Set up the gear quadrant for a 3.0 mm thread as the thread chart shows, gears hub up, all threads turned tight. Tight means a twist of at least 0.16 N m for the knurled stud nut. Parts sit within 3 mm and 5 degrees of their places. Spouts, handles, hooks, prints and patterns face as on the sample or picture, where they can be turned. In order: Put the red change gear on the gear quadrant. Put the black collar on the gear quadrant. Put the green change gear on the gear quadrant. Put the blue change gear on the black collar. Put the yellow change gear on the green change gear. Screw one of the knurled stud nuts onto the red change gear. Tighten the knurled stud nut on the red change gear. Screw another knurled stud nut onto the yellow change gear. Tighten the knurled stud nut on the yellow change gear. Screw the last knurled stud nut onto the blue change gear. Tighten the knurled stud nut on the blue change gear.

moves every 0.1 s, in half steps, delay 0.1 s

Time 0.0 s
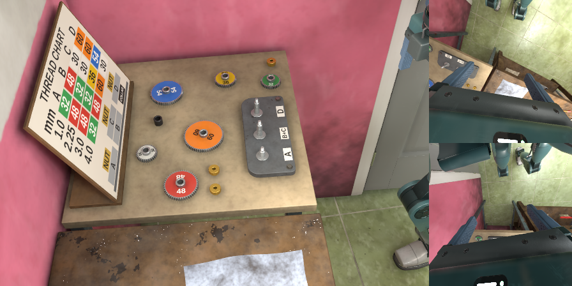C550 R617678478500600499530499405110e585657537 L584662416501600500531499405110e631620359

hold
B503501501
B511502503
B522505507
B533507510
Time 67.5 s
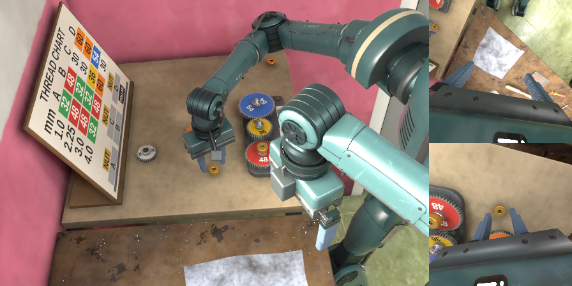C550 R482737434500600500411500454040e521687497 L522662351501600500547499412110e578620303

R503530503
R503534503
R502526501
R500514500
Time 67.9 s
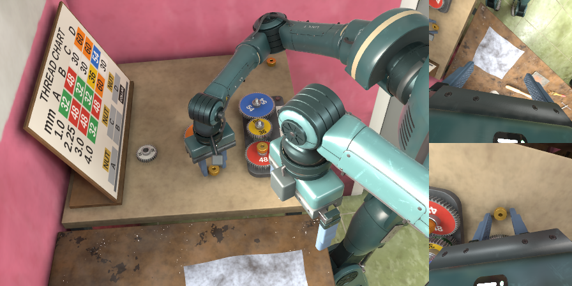C550 R483743434500600500411500454040e522688497 L522662351501600500547499412110e578620303

hold
hold
R500500500500500500477
hold
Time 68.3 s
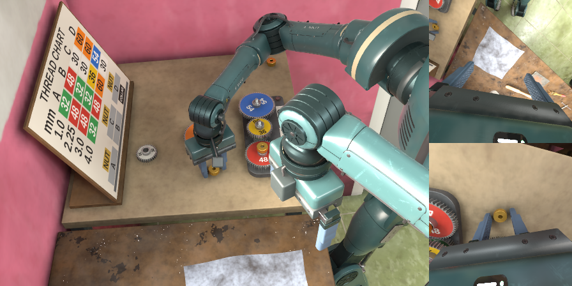C550 R483744434500600500411500454034e522688497 L522662351501600500547499412110e578620303

hold
hold
hold
hold
R502492501500484500500
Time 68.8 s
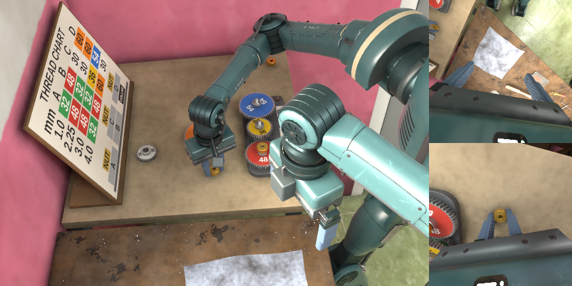C550 R482744434500600500411500454026e522688497 L522662351501600500547499412110e578620303

R507482504500468500500
R517470514498448501500
R528462525498436501500
R542456538500428500500
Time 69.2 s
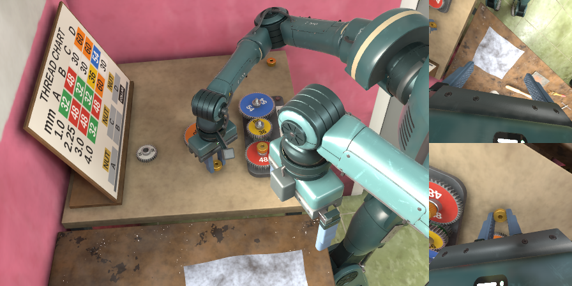C550 R486738437499600500431499427026e524683502 L522662351501600500547499412110e578620303

R555454546500426500500
R561456553499426498500
R564460554499426498500
R564462554500426500500
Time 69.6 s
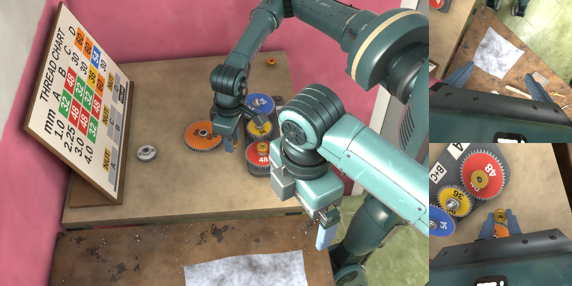C550 R496730446500600499472499404026e531671510 L522662351501600500547499412110e578620303

R561466553500428500500
R556472548500426500500
R547480540502428499500
R531492528502442499500e542460507
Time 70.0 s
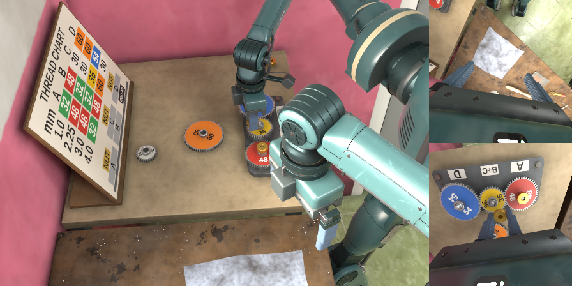C550 R510724457499600500530500405026e548643517 L522662351501600500547499412110e578620303

R518502518499458498500e524482503
R509504508499476498500
hold
hold
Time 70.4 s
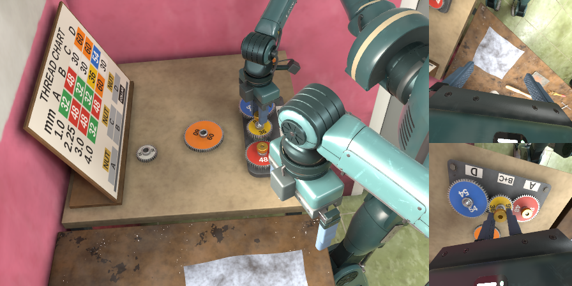C550 R513724460500600500549500413026e551640517 L522662351501600500547499412110e578620303

hold
hold
R500504500
R500506500
R500508500
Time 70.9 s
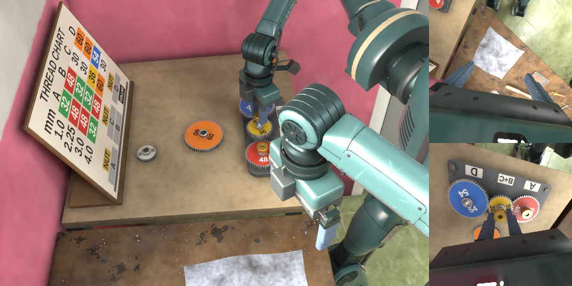C550 R513725459500600500549500413026e551641517 L522662351501600500547499412110e578620303

R498510501
R498512501
R500510500
R500510500
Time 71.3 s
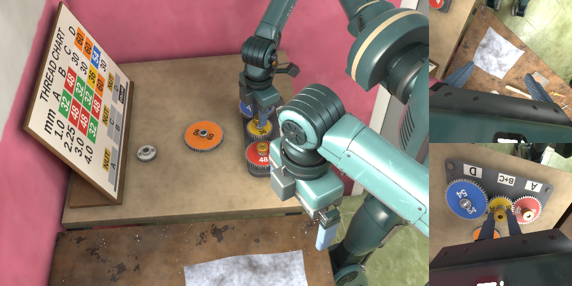C550 R512727459500600500549500413026e550642517 L522662351501600500547499412110e578620303

R500508500
hold
hold
R500502500500544500500
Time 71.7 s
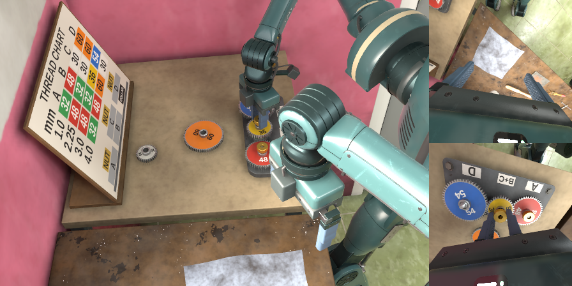C550 R513728459500600500548499413025e549642517 L522662351501600500547499412110e578620303

R500502500500588500500
R500502500500610500500
R500502500500610500500
R500502500500612500500
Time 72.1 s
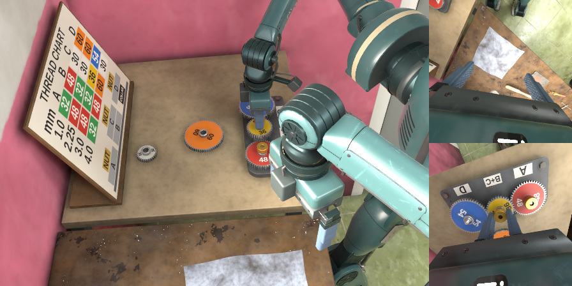C550 R512728460500600500481500402025e549642517 L522662351501600500547499412110e578620303

R500502500500612500500
R499502498500614500500
R499502498500612500500
R499502498500610500500e498510501
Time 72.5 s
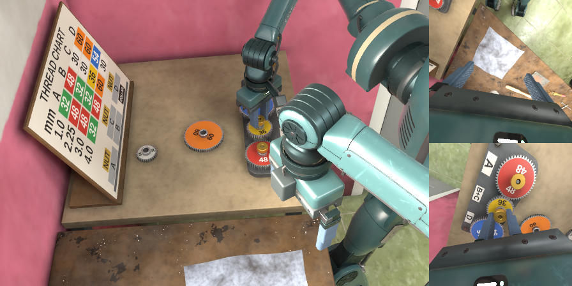C550 R513728460500600500416500446025e549641517 L522662351501600500547499412110e578620303

R499502498501610502500
R498502499501612502500
R497502497500612500500
R497502497498612501500
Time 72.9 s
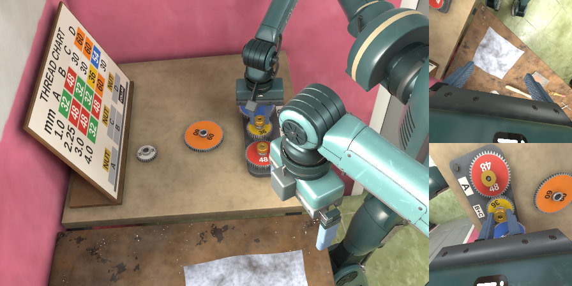C550 R513728460500600501402500522025e549642517 L522662351501600500547499412110e578620303

R498502499499612502500
R498502499501612502500
R498502499501612502500
R498502499501612502500
